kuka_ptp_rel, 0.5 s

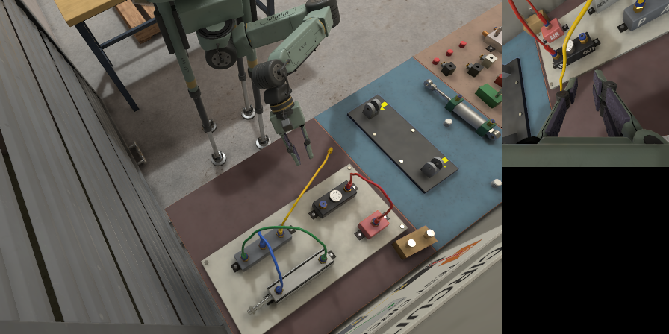R joints -78 105 66 126 101 82 -39, 723 97 112, 65 14 -75, -14 -94 -30, 27. Torso joints 543. Base. Camera 1121 -121 960, -44 7 -90, 33 94 -9

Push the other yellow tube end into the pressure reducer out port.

PTP_REL {A1 -6.67, A2 -2.52, A3 0.26, A4 -9.28, A5 -14.57, A6 4.64, A7 30.12}
